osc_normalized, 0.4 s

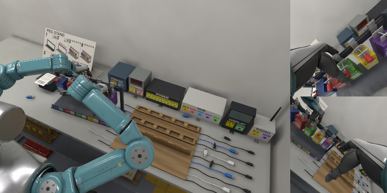R 447 -219 308, 5 0 -100, 100 1 5, 96, tips 15 -10 124, 21 104 124, 4 104 125. L 631 2 215, 5 1 -100, -100 -2 -5, 96, tips 15 10 124, 21 -105 125, 4 -104 126. Base. Camera -59 -583 948, 68 23 -70, 36 -93 5

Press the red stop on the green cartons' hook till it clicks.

[0.000, 0.000, 0.000, 0.000, 0.000, 0.000, -1.00, 0.000, 0.000, 0.000, 0.000, 0.000, 0.000, 0.000, 0.000, 0.000, 0.003, 0.000, -0.036, 0.000, 0.000, 0.000, -1.00, 0.000, 0.000, 0.000, 0.000, 0.000, 0.000, 0.000, 0.000, 0.000, 0.000, 0.000, 0.000]
